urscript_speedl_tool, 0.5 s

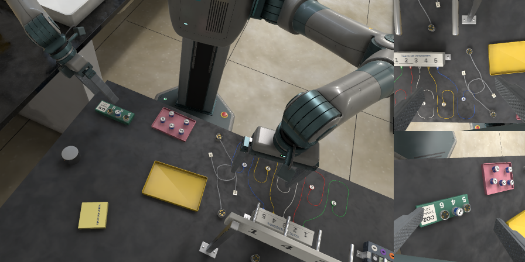R -232 760 588, 51 85 -13, 64 -48 -61, 128. L 234 610 258, 0 100 0, -97 0 24, 128. Base. Camera 874, 10 85 52, 99 -12 0

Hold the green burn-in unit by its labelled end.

speedl(in_tool([-0.013, -0.033, 0.029, -0.10, 0.03, 0.99]), a=5) # right
rq_move(0) # right
speedl(in_tool([0.000, 0.000, 0.000, 0.00, 0.00, 0.00]), a=5) # left
rq_move(0) # left
set_base([0.000, 0.000, 0.000])
